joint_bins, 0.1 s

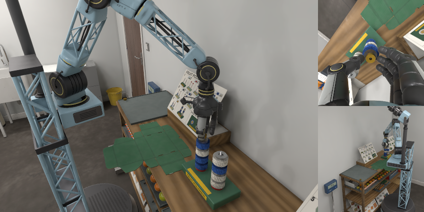R joints 66 35 15 99 -12 48 -77, 451 -560 241, 0 0 -100, 85 52 0, 34, tips 0 -30 176, 30 27 178, 0 27 178, -30 27 178. Torso joints 631. Base. Camera -86 -1053 740, 48 75 -45, 83 -56 -5

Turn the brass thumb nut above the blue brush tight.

134 129 136 129 121 129 97 56 128 128 128 128 128 128 128 128 128 128 128 128 128 128 128 128
